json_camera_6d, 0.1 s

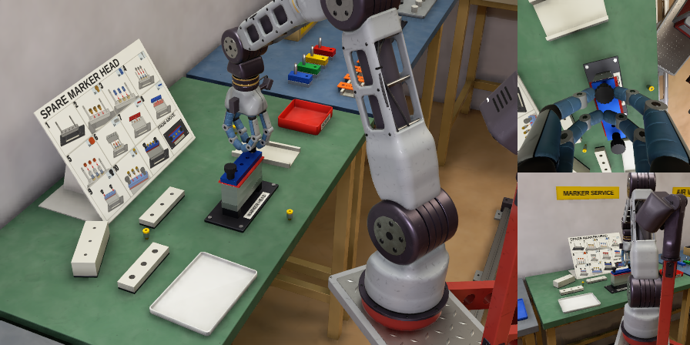R -27 -67 1761, 1 83 56, 80 32 -50, 23, tips 18 -18 146, 18 21 147, -18 5 142, -18 -8 142. Base. Camera 1078, 0 -83 -56
{"arm": {"position": [-0.027, -0.067, 1.761], "rotation": [0.598, -0.453, 0.661, 0.801, 0.325, -0.503], "gripper": 0.023, "thumb": [0.018, -0.018, 0.146], "index": [0.018, 0.021, 0.147], "middle": [-0.018, 0.005, 0.142], "ring": [-0.018, -0.008, 0.142]}, "base": [0.000, 0.000, 0.000]}

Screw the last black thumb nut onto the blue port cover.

{"arm": {"position": [-0.025, -0.066, 1.761], "rotation": [0.489, -0.488, 0.723, 0.873, 0.269, -0.408], "gripper": 0.024, "thumb": [0.018, -0.019, 0.146], "index": [0.018, 0.021, 0.146], "middle": [-0.018, 0.006, 0.142], "ring": [-0.018, -0.008, 0.142]}, "base": [0.000, 0.000, 0.000]}
